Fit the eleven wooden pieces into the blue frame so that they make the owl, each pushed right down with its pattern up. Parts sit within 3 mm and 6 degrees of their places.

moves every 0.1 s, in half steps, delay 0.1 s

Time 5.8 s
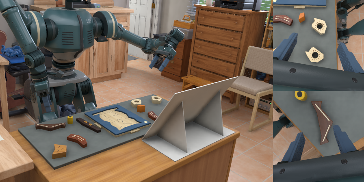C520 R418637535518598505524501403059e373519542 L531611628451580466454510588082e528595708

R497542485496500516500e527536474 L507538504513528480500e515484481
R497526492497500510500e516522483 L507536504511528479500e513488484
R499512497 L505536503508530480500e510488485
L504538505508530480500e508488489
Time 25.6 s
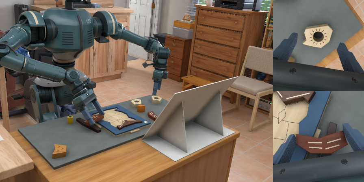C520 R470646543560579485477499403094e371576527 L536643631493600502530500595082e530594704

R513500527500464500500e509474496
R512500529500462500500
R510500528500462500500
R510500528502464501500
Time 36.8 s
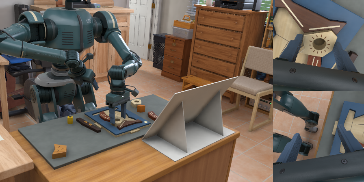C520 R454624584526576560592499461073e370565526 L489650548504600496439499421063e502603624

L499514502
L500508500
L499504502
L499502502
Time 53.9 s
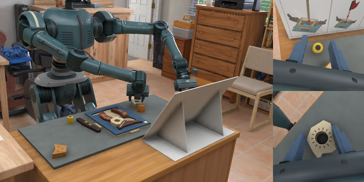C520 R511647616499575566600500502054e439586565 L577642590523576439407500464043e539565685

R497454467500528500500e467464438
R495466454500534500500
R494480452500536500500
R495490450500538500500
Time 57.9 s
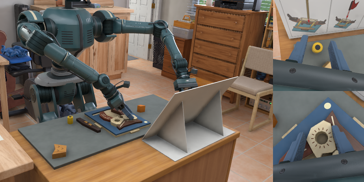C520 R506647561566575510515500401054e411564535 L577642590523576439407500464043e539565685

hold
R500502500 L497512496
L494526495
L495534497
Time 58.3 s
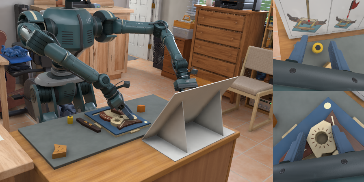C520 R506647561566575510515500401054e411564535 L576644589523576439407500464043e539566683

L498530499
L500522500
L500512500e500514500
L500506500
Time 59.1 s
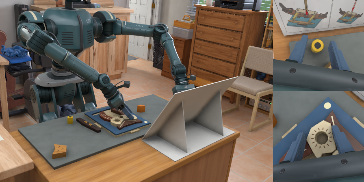C520 R506647561565575510515500401057e411564535 L576650589523576439407500464040e539569682

R500502500 L500500500500500500460
hold
hold
hold
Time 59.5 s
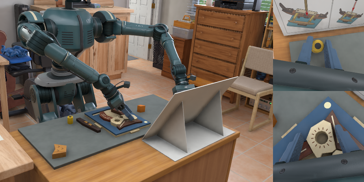C520 R506648561565575510515500401065e411564535 L576650589523576439407500464023e539569682

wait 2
R492484498e498482499 L489486494500502500500
R481470497e483468493 L474474489500504500500
R452468493499502502500e459472483 L449468480500508500500
R422478489500502504478 L427472471500512500500
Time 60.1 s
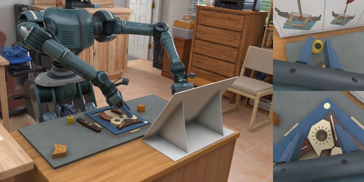C520 R501643561565576509515500401065e407560533 L570646587521576438406500467023e539566683

R408480486501502503500 L413472463500514500500
R402490484500502504500 L407482462500516500500
R402494484e398506480 L406486460500516500500
R401496486500502504500e390516485 L404488459500516500500e499498472
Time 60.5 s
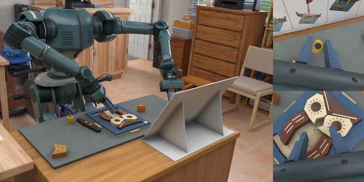C520 R480640557563577508513499401043e386559527 L550641579514576436402500478023e539565681

R399498485500502504500e392516495 L406488460500516500500
R399498485500502504500e385514503 L403490460500516500500
R399500485500502504500e380522514 L402496462500516500500
R404500485500502504500e381524523 L403494460499518502500
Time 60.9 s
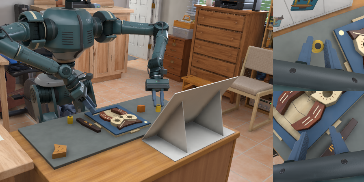C520 R458640553561579507511499401043e361563528 L530639570507575435401500490023e539566673

R412502487e396522531 L406496460499518502500
R424504489501502503500e413512533 L408498460500516500500
R441506492501502503500e434510531 L414500466500514500500
R463508494e458514523 L427502471500512500500
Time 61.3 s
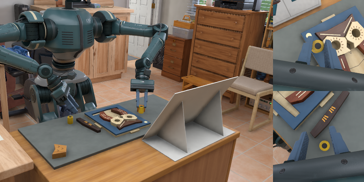C520 R441640550560580506510500401043e341566534 L510638562499575434400500502023e537567662

R482506495499500502500 L446506478500510500500
R494502499 L465506484500506500500
L481504492
hold
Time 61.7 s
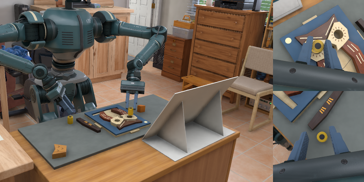C520 R439641550559581505510499401043e338568536 L501639558496576435400500507023e536569656

hold
hold
L500508500501500503500
L499514502502500505500
L498516504503502504500
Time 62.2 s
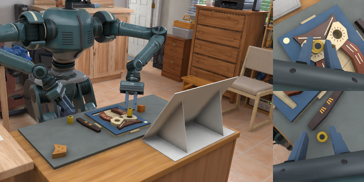C520 R439641550559581505510499401043e338567536 L501641558494576435400498507023e536570656

L501516503
L500518500
L500522500
L500526500
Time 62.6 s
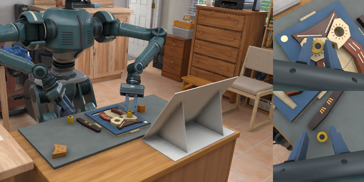C520 R439641550559581505510499401043e338567536 L501644559493576435400498508023e535572656

L499528502
L499526502
L497522501e497510494
L499512502e498498495
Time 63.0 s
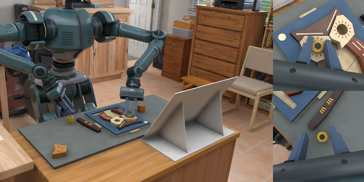C520 R439641550559581505510499401043e338567536 L501647559494575435400498508023e535575655

L499504502
L499502502
hold
hold
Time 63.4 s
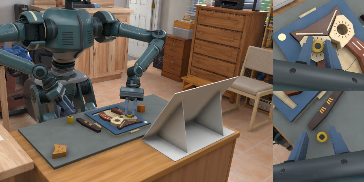C520 R439641550559581505510499401043e338567536 L501647559493576435400498508023e535574655

R502512496
R502524492502500501500
R501530494 L500502500
R501530498
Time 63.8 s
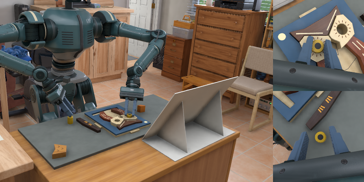C520 R439645549559581506510500401043e340568535 L501647559493576435400498508023e535574655

R500524500
R500512500
hold
hold
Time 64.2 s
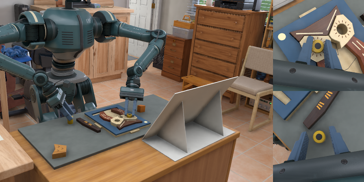C520 R439649549559581506510500401043e341570534 L501647559493576435400498508023e535574655

R500500500500500500460 L500502500500500500510
R500500500500500500460
R500500500500500500460
hold
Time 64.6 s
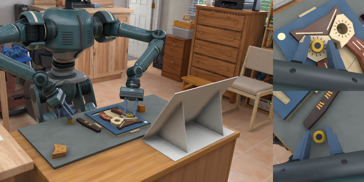C520 R439649549559581506510500401024e341570534 L501648559493576435400498508033e535574655

hold
hold
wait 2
R503482499 L499482502500498500500
R510464498500502500500 L497460505500496500500
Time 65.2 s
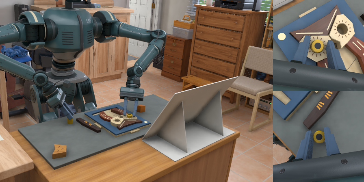C520 R440647549559581506510500400023e340569535 L501646559493576435400498507033e535573655

R535456498500508500500 L488438519502490501500
R563460497499516502500 L478428534502484501509e508464520
R585470497499520502500 L470432552503476499500
R595482496498522499500e603502468 L463444562503468499500
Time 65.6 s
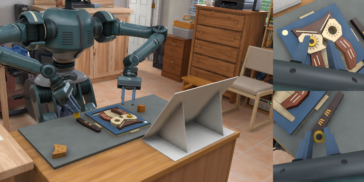C520 R452639548558581500500500400023e351568530 L497632566501577436400498496042e537567660

R599490496499524497500 L457458568503466499500
R599492496499524497500 L456470570503466499500
R599496496498524499500 L459484564503468499500e493500474
R597498497498524499500 L466494557503472499500
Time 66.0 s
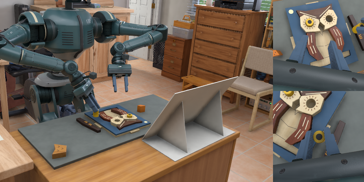C520 R473637548558581490482500402023e374571526 L488625581517578440404499471042e536567658

R590498497498522499500 L473502542503478499500
R574502496498518499500e580504511 L481506528502486501500
R556504498501514498500e560504511 L490506515
R537506499501508498500 L498504504500498500500
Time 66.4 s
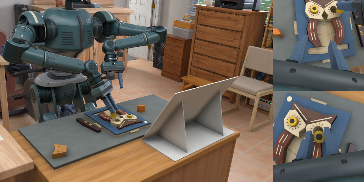C520 R490637548556580481469500405023e392573528 L484625588524579443408500460042e535568654

R519504499500504500500 L500502500
R505502498
hold
hold
hold
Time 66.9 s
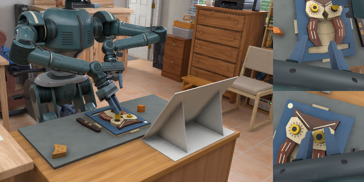C520 R492638548556580480467500406023e395574529 L484626588524579443408500460042e535568654

hold
R497500501
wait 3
R501508498
R501514498501500498500
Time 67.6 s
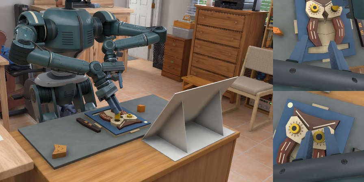C520 R492638548556580480467500406023e395574529 L484626588524579443408500460042e535568654

R500514500
R500514500
R500518500
R500522500
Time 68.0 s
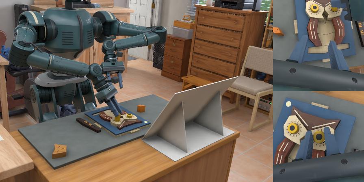C520 R492641548557580481467501406023e394576529 L484626588524579443408500460042e535568654

R500526500
R500528500
R500526500
R500520500
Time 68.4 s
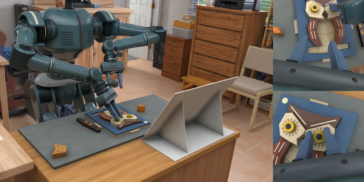C520 R492646548557580480467501406023e395579530 L484626588525579443408500460042e535568654

R500512500
R500506500
R500504500
hold
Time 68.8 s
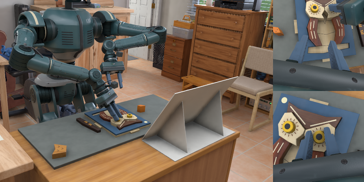C520 R492646548557580481467501406023e395579530 L484626588524579443408500460042e535569654

hold
R500504500500500500510
hold
hold
hold
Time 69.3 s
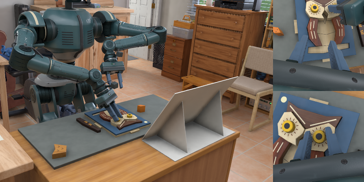C520 R492646547557580481467501406033e395580530 L484626588524579443408500460042e535568654

R498490499
R496472495500502500500e496478495
R483466480500510500500e488474493
R464476456500522500500e464486490
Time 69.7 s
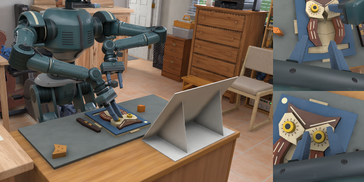C520 R491642547557580480466501406033e393576529 L484626587524579443408500460042e535568654

R451488438498530499525e451496490 L495504493500498500500
R444494430498534499500e450498492 L484508478500494500500
R443498427498536499500e454498494 L474514459500488500500
R442498426498536499500e453500495 L463520442500482500500
